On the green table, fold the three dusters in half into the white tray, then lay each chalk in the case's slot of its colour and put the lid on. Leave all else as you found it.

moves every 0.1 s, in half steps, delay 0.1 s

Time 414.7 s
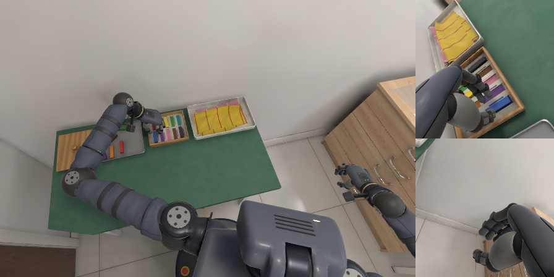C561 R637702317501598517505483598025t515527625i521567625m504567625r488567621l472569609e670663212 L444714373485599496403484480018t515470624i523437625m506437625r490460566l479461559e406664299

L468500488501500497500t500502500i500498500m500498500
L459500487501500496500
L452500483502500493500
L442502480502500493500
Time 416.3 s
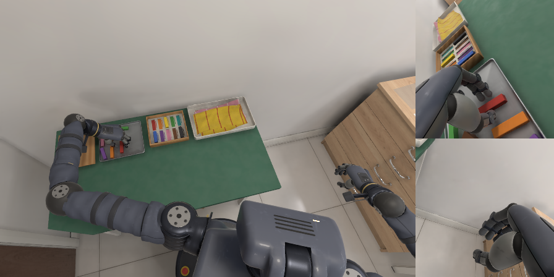C561 R637702317501598517505483598025t515527625i521567625m504567625r488567621l472569609e670663212 L407724360500600500402500479022t515472624i523435625m506434625r490460566l479461559e402660285

hold
hold
Lt500495500i500505500m500504500
hold
L500500500i500506500m500504500
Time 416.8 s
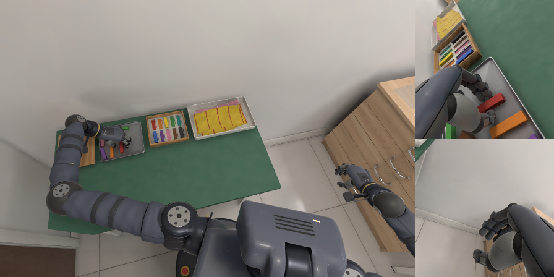C561 R637702317501598517505483598025t515527625i521567625m504567625r488567621l472569609e670663212 L407725360500600499402500479020t515471624i523436626m506435625r490460566l479461559e403660286

Lt500496500i500506500m500504500
Li500506500m500504500
Lt500501500i500500499m500504500
Lt500498500i500503499m501500500
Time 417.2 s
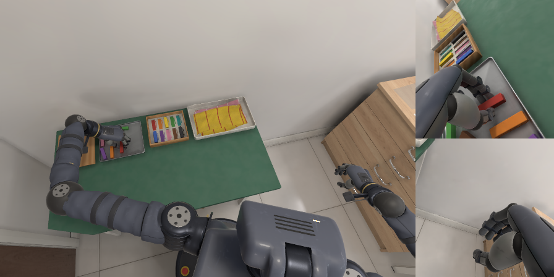C561 R637702317501598517505483598025t515527625i521567625m504567625r488567621l472569609e670663212 L407725360500600500402500479011t515467625i524442626m506440625r490460566l479461559e403660286

Lt501492498i499505499m500501499r500500499l500500499
Lt501488496i499507498m500503498r500500497l500500497
Lt501487496m499505498l501500497
Li499508497r500500497
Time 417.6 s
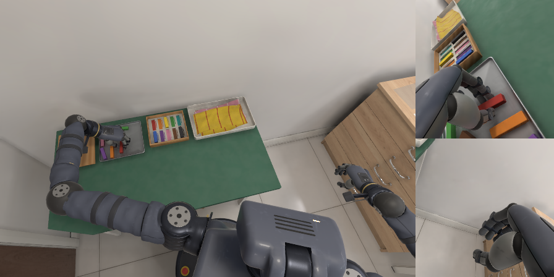C561 R637702317501598517505483598025t515527625i521567625m504567625r488567621l472569609e670663212 L407725360500600500402500479010t515467624i524442626m506441625r490460565l478461558e403660286

Lt502488497r500500497l501499498
Lm500505498l501500498
Li498507498r500500497l500500498
Lr500500497l500500498
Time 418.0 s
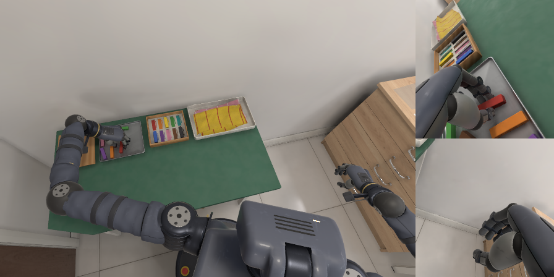C561 R637702317501598517505483598025t515527625i521567625m504567625r488567621l472569609e670663212 L407725360500600500402500479009t514467624i525443626m506441625r490460561l479460555e403660286

L500496500
L500488500t503488496r500499497l500499498
L500478500
L503470501
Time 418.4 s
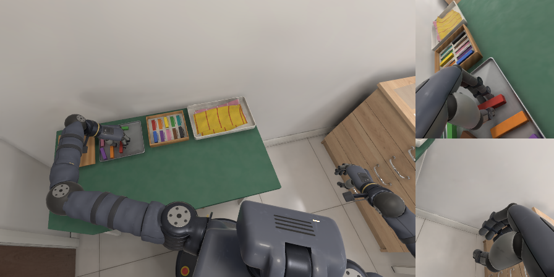C561 R637702317501598517505483598025t515527625i521567625m504567625r488567621l472569609e670663212 L407724360500600500402500479009t514467624i524443626m506441625r491460558l479460553e402660285

L511466509501498502500r499499499l500499499
L522466522
L535472532499496503500
L547478543498494505500r500498499
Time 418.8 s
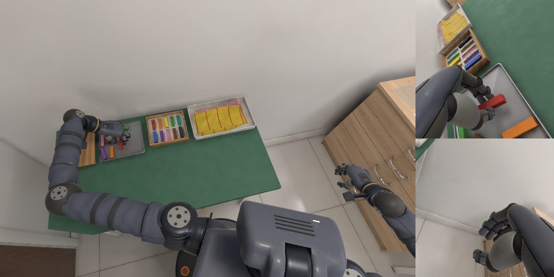C561 R637702317501598517505483598025t515527625i521567625m504567625r488567621l472569609e670663212 L409717362499600500402499478009t515466624i524443626m506441625r490458556l478459551e402660285

L555486549498494507500
L558494552500494506500
L558498552500494506500
L558500552498494507500
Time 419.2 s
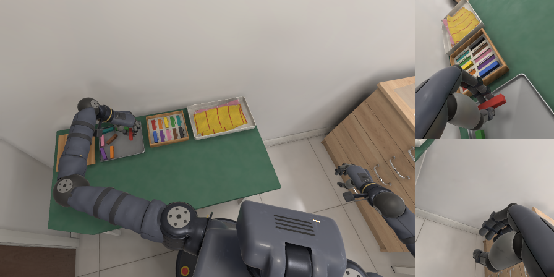C561 R637702317501598517505483598025t515527625i521567625m504567625r488567621l472569609e670663212 L421714372495600498404494474009t515466624i524443626m506441625r490457556l478458551e404662293

L556502552498492507500
L553504549500492506500
L549510544499496504500
L543516538501498502500
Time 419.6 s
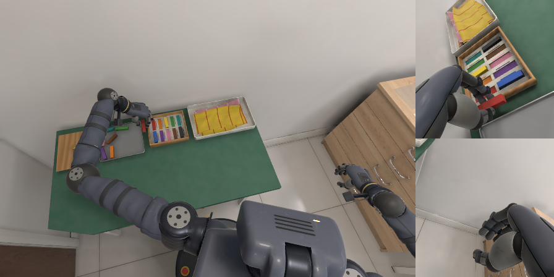C561 R637702317501598517505483598025t515527625i521567625m504567625r488567621l472569609e670663212 L433715384490599497406489469009t515466624i524443626m506441625r490457556l478458551e408665303

L533520529501498502500
L519524519
L512524511e506500511
L503520503
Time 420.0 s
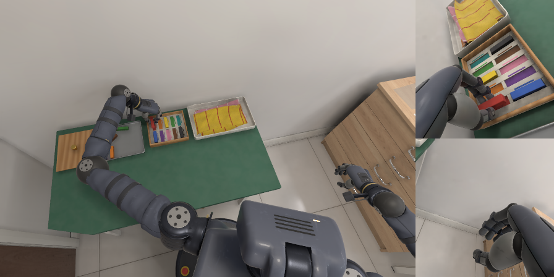C561 R637702317501598517505483598025t515527625i521567625m504567625r488567621l472569609e670663212 L440719390488599496406488468009t515466624i524443626m506441625r490457556l478458551e412668310

L500512500
hold
hold
hold
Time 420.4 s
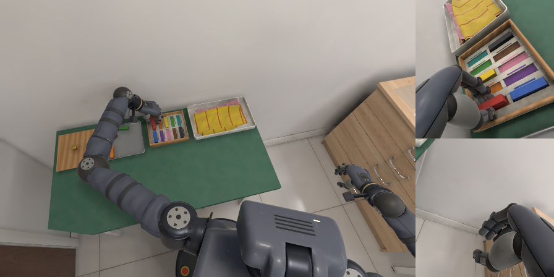C561 R637702317501598517505483598025t515527625i521567625m504567625r488567621l472569609e670663212 L441722391488599496406488468009t515466624i524443626m506441625r490457556l478458551e413668311

L502500499500502500500
L502500499500504500500
L500502500
hold
L500502500
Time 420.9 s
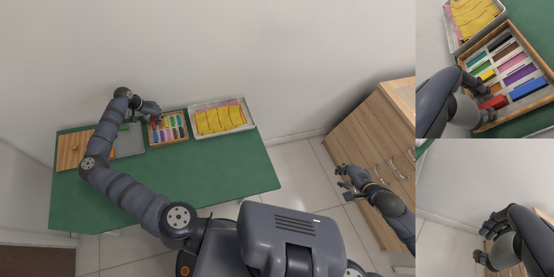C561 R637702317501598517505483598025t515527625i521567625m504567625r488567621l472569609e670663212 L441722391488599497406488469009t515466624i524443626m506441625r490457556l478458551e413668311

L500504500
hold
L500502500
hold
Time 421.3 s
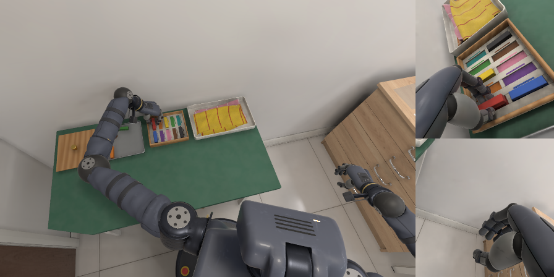C561 R637702317501598517505483598025t515527625i521567625m504567625r488567621l472569609e670663212 L441723391488599497406488469009t515466624i524443626m506441625r490457556l478458551e413668311

hold
L500500500
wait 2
Lt501494499i499504499m500503499
Lt501500500i500501500m500501500
L502500499t500501500i500499500m500498500
Lt500502500i500497500m500497500
